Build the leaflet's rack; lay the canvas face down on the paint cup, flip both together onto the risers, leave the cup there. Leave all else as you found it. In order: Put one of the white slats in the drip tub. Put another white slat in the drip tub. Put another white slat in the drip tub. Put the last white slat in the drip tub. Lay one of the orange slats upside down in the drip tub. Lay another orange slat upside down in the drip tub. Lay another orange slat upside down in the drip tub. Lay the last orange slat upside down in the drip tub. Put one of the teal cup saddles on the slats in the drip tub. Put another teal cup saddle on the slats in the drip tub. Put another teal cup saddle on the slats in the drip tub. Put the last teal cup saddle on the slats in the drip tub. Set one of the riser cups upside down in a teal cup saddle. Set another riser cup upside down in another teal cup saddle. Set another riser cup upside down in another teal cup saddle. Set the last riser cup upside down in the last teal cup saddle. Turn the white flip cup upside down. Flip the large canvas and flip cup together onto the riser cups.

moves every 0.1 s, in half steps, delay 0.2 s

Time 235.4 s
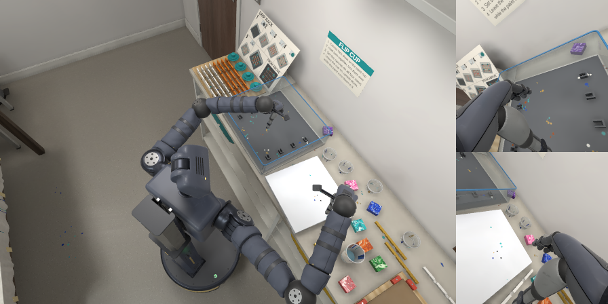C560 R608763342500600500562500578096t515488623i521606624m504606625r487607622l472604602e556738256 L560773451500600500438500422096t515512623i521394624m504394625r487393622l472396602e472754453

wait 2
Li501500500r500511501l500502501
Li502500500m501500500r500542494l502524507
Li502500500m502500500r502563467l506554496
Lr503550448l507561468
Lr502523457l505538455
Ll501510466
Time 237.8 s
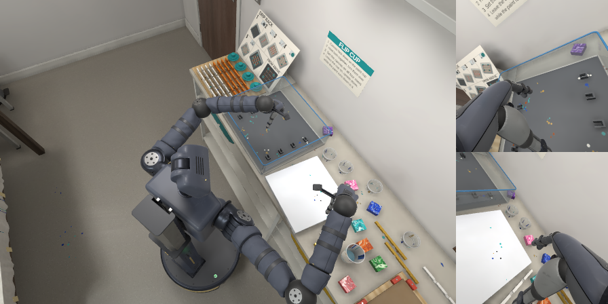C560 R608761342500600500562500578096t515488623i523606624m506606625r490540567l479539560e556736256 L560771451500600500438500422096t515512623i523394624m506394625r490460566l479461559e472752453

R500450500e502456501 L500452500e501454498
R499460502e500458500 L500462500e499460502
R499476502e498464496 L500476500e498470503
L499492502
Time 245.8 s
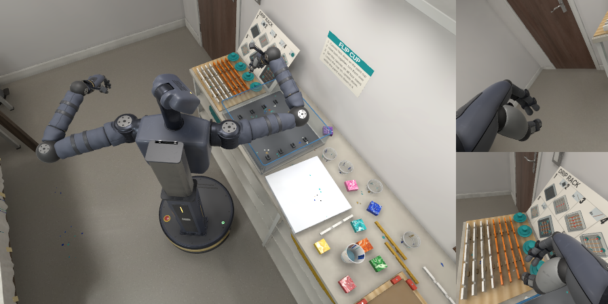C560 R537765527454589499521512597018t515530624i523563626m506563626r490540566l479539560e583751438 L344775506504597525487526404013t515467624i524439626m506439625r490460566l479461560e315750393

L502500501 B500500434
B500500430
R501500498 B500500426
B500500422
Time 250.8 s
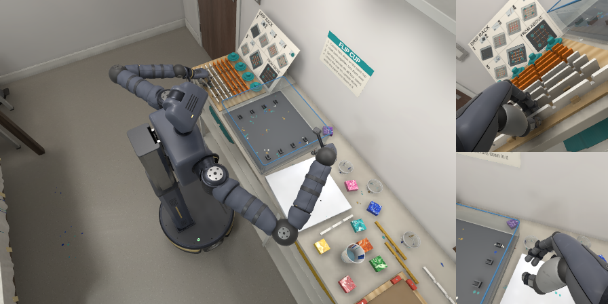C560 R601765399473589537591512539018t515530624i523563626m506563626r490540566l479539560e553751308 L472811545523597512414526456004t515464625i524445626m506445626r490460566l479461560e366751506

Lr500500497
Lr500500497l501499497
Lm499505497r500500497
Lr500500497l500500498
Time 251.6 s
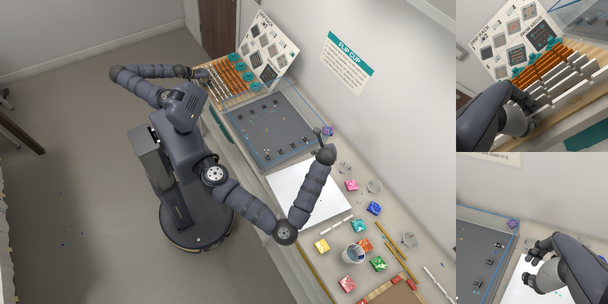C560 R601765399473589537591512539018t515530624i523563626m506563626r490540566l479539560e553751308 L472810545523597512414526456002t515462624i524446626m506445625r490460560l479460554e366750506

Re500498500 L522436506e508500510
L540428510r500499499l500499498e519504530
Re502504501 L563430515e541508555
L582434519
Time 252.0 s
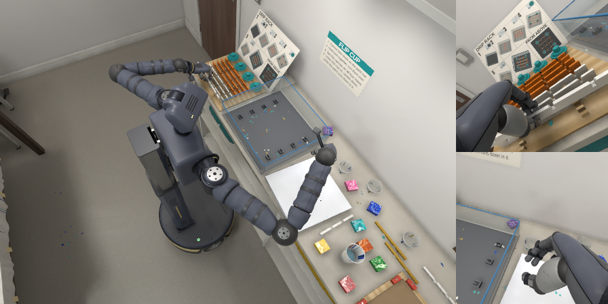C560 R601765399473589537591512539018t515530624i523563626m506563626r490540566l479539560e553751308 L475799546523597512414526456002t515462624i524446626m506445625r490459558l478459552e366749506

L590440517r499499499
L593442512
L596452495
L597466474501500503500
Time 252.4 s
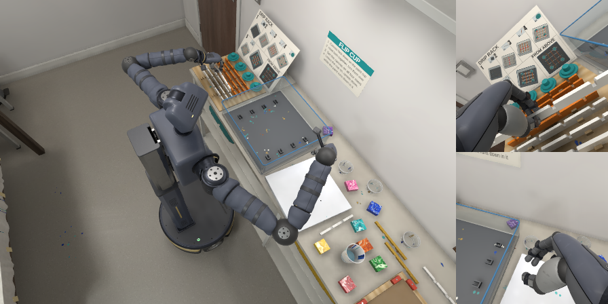C560 R601765399473589537591512539018t515530624i523563626m506563626r490540566l479539560e553751308 L493785550523597511414525456002t515462624i524446626m506445625r490458556l478458551e379751521

L601482453
L603492438498500503500
L602498428498500503500
Re501500498 L601500425498500503500e628492528
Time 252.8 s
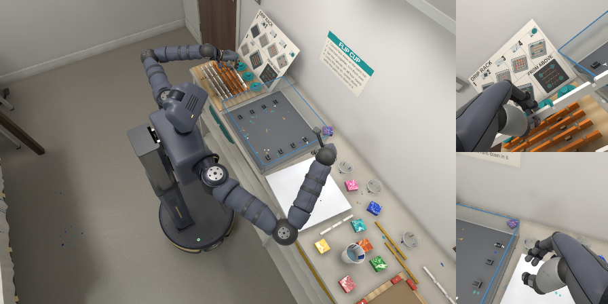C560 R601765399473589537591512539018t515530624i523563626m506563626r490540566l479539560e553751308 L515778543521597511413524456002t515462624i524446626m506445625r490458556l478458551e401751535

L601500425497500505500e632486517
L601498425
L603498426500500504500
L603500426497500505500
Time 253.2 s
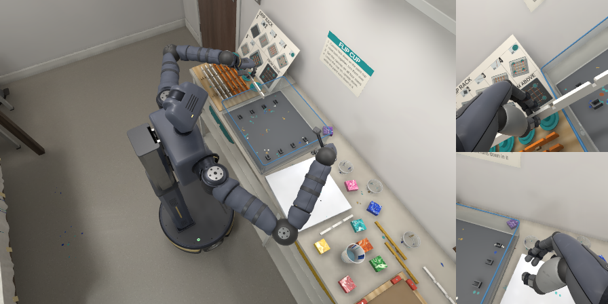C560 R601765399473589537591512539018t515530624i523563626m506563626r490540566l479539560e553752308 L537778527517598509413519455002t515462624i524446626m506445625r490458556l478458551e430749542

L601500425497500505500
L601500425498500503500e624488458
L601498425498500503500e615482448
L600500427498500503500t503488496m500504498r500499499
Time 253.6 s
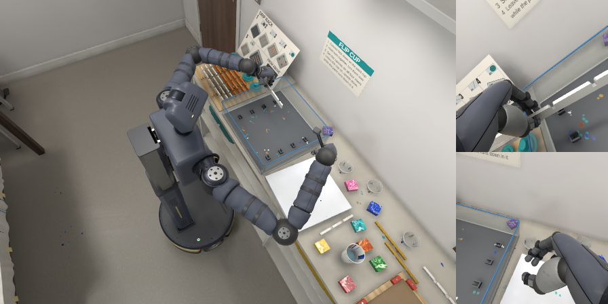C560 R601765399473589537591512539018t515530624i523563626m506563626r490540566l479539560e553752308 L560778510513599507412515455002t515462624i524446626m506445625r490458556l478458551e459748538

L593508427499500502500
L582520430499500502500
L563540438
L546558443500502500500e548520454
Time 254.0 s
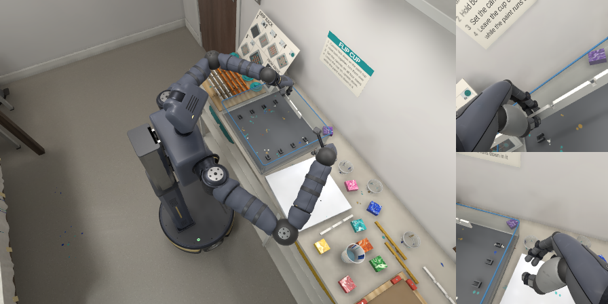C560 R601765399473589537591512539018t515530624i523563626m506563626r490540566l479539560e553752309 L582780494510599505412511454002t515462624i524446626m507445625r490457556l478458551e484746525

L529570456
L516572470
L508566484
L502558497
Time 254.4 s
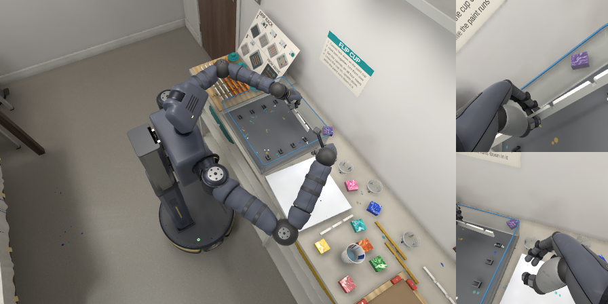C560 R601765399473589537591512539018t515530624i523563626m506563626r490540566l479539560e553752308 L591793483509599505411510455002t515462624i524446626m507445625r490457556l478458551e496751514

L500542500
L499524502
L500510500
hold
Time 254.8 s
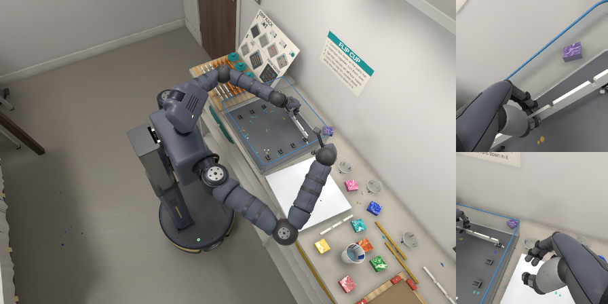C560 R601765399473589537591512539018t515530624i523563626m506563626r490540566l479539560e553752308 L592804481509599505411511455002t515462624i524446626m507445625r490457556l478458551e497758512

hold
hold
L497500501498496499500
L495502501498494499500
L495506501498494499500
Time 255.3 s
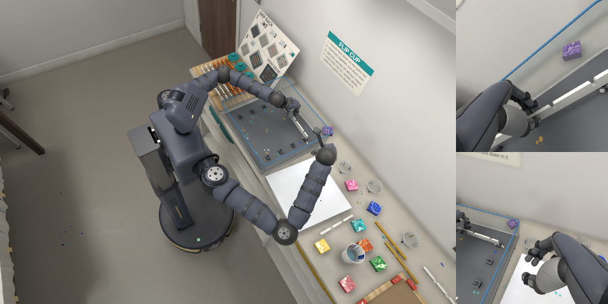C560 R601765399473589537591512539018t515530624i523563626m506563626r490540566l479539560e553752308 L592805481510599505412511455002t515462624i524446626m507445625r490457556l478458551e497759512

L495508501498496499500
L497508501
L499506502e499494502
L500506500e500496500
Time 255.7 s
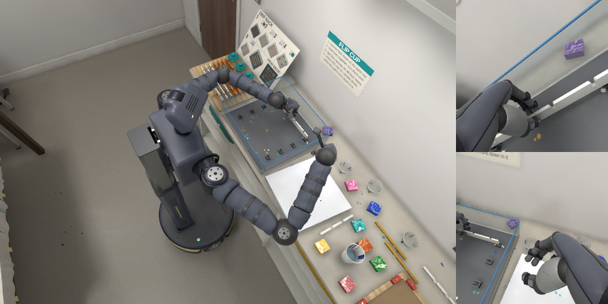C560 R601765399473589537591512539018t515530624i523563626m506563626r490540566l479539560e553752308 L591807482510599504413511451002t515462624i524446626m507445625r490457556l478458551e496760513

L500504500
L498512499
L500516500
L500516500
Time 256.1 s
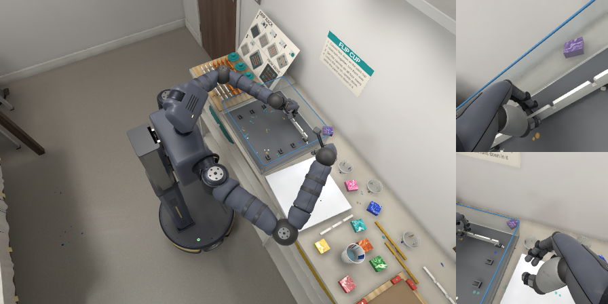C560 R601765399473589537591512539018t515530624i523563626m506563626r490540566l479539560e553752308 L591808482510599504413511451002t515462624i524446626m507445625r490457556l478458551e496760513

L500512500
L498506499
L498502499
hold
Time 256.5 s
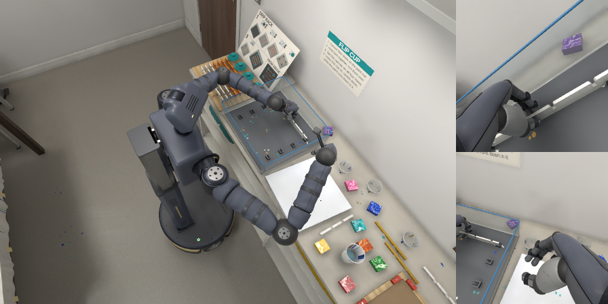C560 R601765399473589537591512539018t515530624i523563626m506563626r490540566l479539560e553752308 L591812482510599504413511451002t515462624i524446626m507445625r490457556l478458551e496762513

hold
Lt501491497i499504498m499503499
L499496502t500497499i500502499m500501499
Lt500501500i500499500m500499500
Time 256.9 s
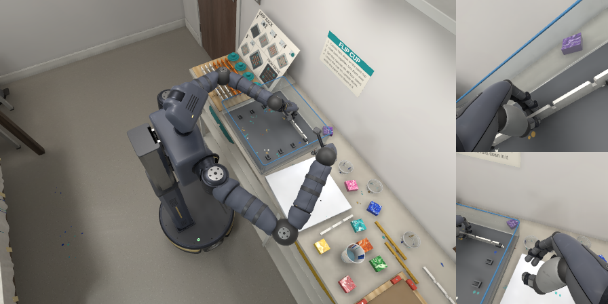C560 R601765399473589537591512539018t515530624i523563626m506563626r490540566l479539560e553752308 L591812481510599504413511451002t516462624i524446626m507445625r490457556l478458551e496762513

L500494500t500502500i500498500m500498500
L500490500t500503500i500497500m500497500
L496484502t501500500i499500500m500499500
L482470510t500503500i500495500m500496500r500501501l500501501
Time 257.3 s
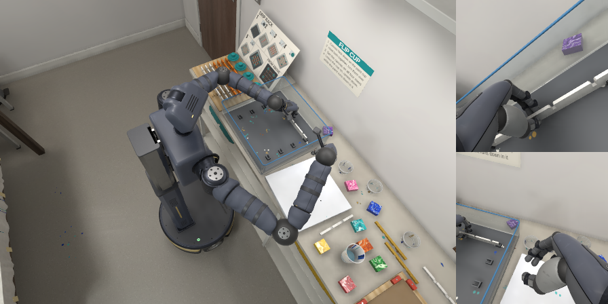C560 R601765399473589537591512539018t515530624i523563626m506563626r490540566l479539560e553752308 L591811482510599504413511451006t515464625i524444626m506443625r490457556l478458551e496762513

L467456520m500497500r500501502
L446444531i500496500r500502506l501502505e459470545
L429438541r500501504l501501503e443460557
Re499498497 L419434549l501501506
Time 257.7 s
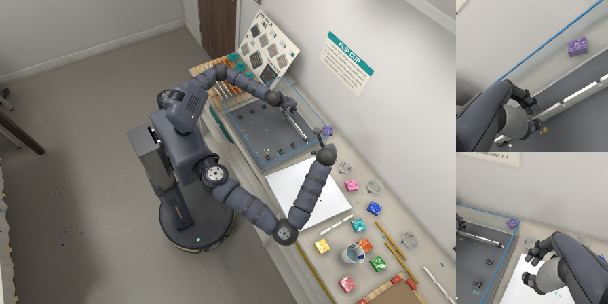C560 R601765399472589537591512539018t515530624i523563626m506563626r490540566l479539560e553752308 L585803485510599504413511451013t515467625i524440626m506439625r490458557l478459552e493759516

L415434552r500500502
L414436551
L410446553500500500500r500500502l500500502
L406458555501500498500r500500502
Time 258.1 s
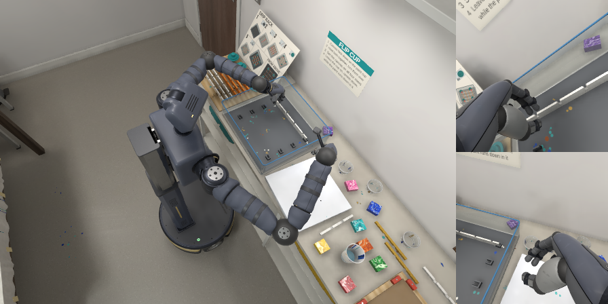C560 R601765399473589537591512539018t515530624i523563626m506563626r490540566l479539560e553751308 L568789495511599504413512451013t515467625i524439626m506439625r490459562l479461558e478750529

L399474559503502495500r500500502
L395488563506502494500r500500502
L391498565507502492500
L392502563505504491500
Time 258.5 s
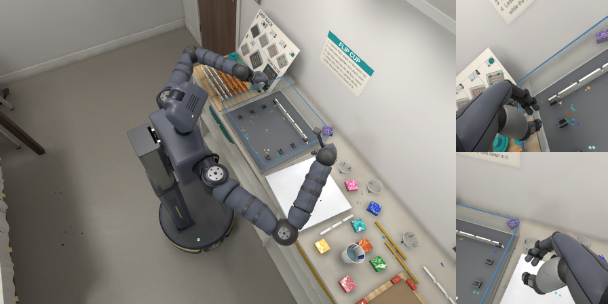C560 R601765399472589537591512539018t515530624i523563626m506563626r490540566l479539560e553751308 L546781508515599506414516452013t515467625i524439626m506439625r490459564l478461559e456748539

L392502563505504491500r500501501
L393508562506502494500
L394516560505502496500
L398524560
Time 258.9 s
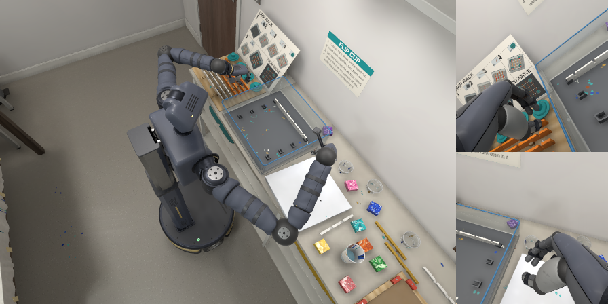C560 R601765399472589537591512539018t515530624i523563626m506563626r490540566l479539560e553751308 L523781522521597510414524455013t515467625i524439626m506439625r490460566l478461559e422751541

L400532561e368498437
L401534560e383500430
L402536558e396498424
L408536556
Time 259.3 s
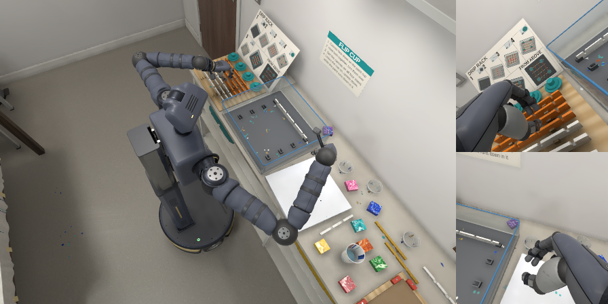C560 R601765399472589537591512539018t515530624i523563626m506563626r490540566l479539560e553752308 L500787535523597512414525456013t515467625i524439626m506439625r490460566l478461559e391751529

L416540550
L438542537
L462542524
L484536511500500500500
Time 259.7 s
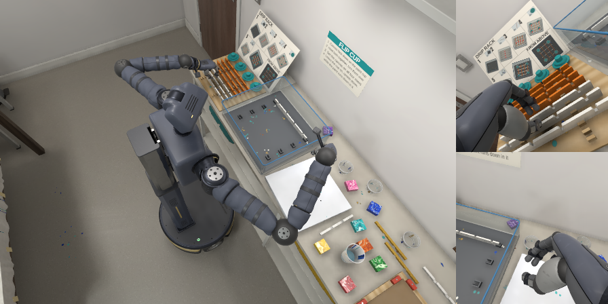C560 R601765399473589537591512539018t515530624i523563626m506563626r490540566l479539560e553752308 L480795546523597512414526456013t515467625i524439626m506439625r490460566l478461559e372749513

L496524502
hold
L501502498
hold
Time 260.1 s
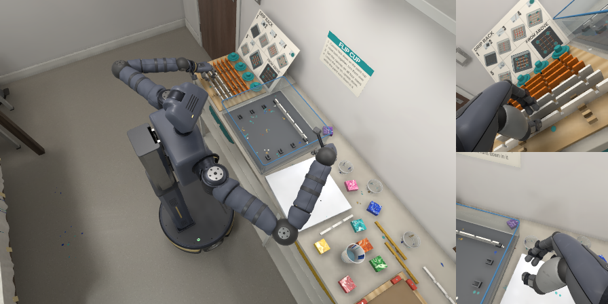C560 R601765399473589537591512539018t515530624i523563626m506563626r490540566l479539560e553752308 L477802548523597512414526456013t515467625i524439626m506439625r490460566l478461559e369748510

L500500500
hold
L500506500
L502514501
L504524500
L504530500
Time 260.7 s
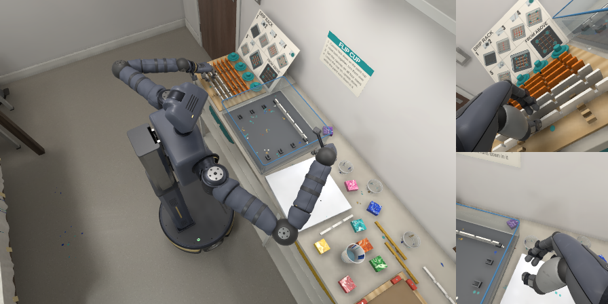C560 R601765399473589537591512539018t515530624i523563626m506563626r490540566l479539560e553752308 L477803548523597512414526456013t515467625i524439626m506439625r490460566l478461559e370748511

L503528499
L500524500t500495500i500505500m500504500
L500516500i500506500m500505500
L500508500t500495500i500506500m500505500
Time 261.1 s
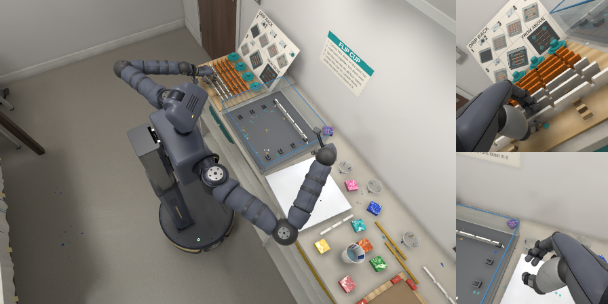C560 R601765399473589537591512539018t515530624i523563626m506563626r490540566l479539560e553752308 L478809548523597512414526456013t515467625i524439626m506439625r490460566l478461559e371749512

Lt500495500i500507500m500505500
L500502500t500500499i500502500m500505500
Lt500496498i499504498m500501499
Lt501491497i498505497m499503498r500499498l501500498
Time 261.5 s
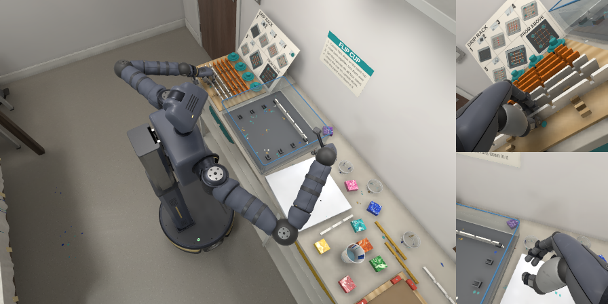C560 R601765399473589537591512539018t515530624i523563626m506563626r490540566l479539560e553752308 L478811548523597512414526456003t515463625i525445627m507444626r490460566l478461559e371749513

Lt501486496i499505497m499503497r500500497
Li499504497r500500497l501499497
Lr500500497
Lt502488496i498506496r500500497l501500498
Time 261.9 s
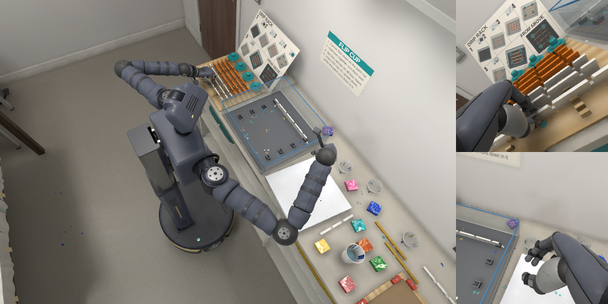C560 R601765399473589537591512539018t515530624i523563626m506563626r490540566l479539560e553752308 L478811548523597512414526456002t515463624i524447627m506446625r490460564l479461558e371749513

L502498501t501490496r500500497l500500498
L502494501
L502486501r500499497l500500498
L502468501e492498493
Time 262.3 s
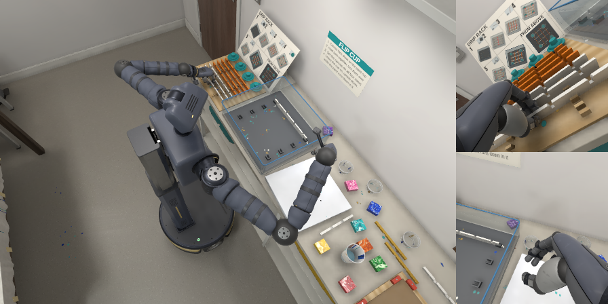C560 R601765399473589537591512539018t515530624i523563626m506563626r490540566l479539560e553752308 L478811549523597512414525456002t515461624i524445626m506445625r490460560l479460555e371749513

L504450500r500499497l500499498e492498493
L520434502e504500505
L537424504
L559422507r500499499l500499499
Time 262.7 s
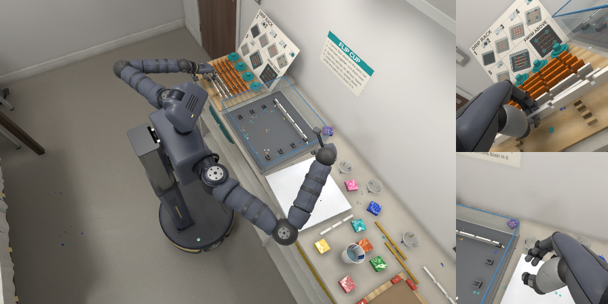C560 R601765399473589537591512539018t515530624i523563626m506563626r490540566l479539560e553751308 L479802549523597512414526456002t515462624i523445625m506444625r490459557l479460552e371749512

L575424510
L582432503
L585442490r499499499
L586458465499500502500
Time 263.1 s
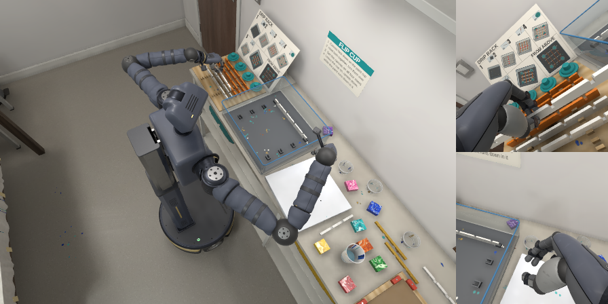C560 R601765399473589537591512539018t515530624i523563626m506563626r490540566l479539560e553752308 L493786550523597511414525456002t515462624i523445625m506444625r490458556l478458551e379749521

L587474440498500503500
L586488423500498504500
L587498414500498504500
Re501500498 L587500410498500503500e623498532
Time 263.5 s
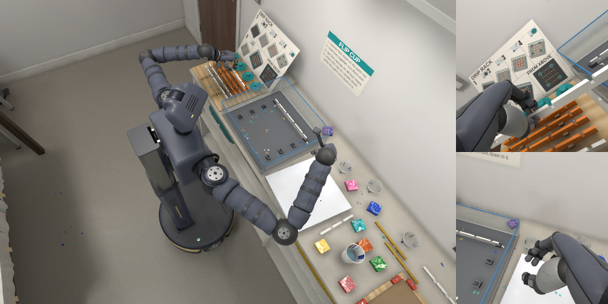C560 R601765399473589537591512539018t515530624i523563626m506563626r490540566l479539560e553752308 L512778541521597510413523456002t515462624i523445625m506444625r490458556l478458551e399750534

L585500409497502505500e629494522
L585498409497500505500e639492509
L587500410497500505500e642492497
L588498408497500505500e637490486
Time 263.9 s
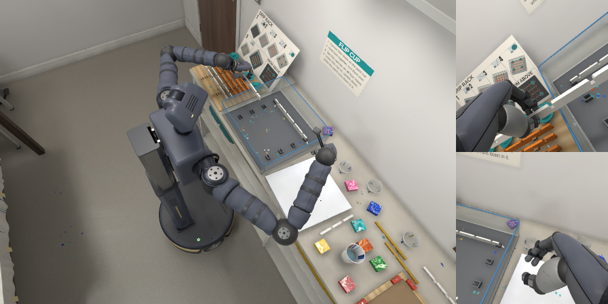C560 R601765399473589537591512539018t515530624i523563626m506563626r490540566l479539560e553752308 L531778521517598509413519455002t515462624i523445625m506444625r490458556l478458551e426750541

L588498408498500503500e632490474
L585500409498502503500e630488459
L584502411497502505500e621486449
L580508413498500503500
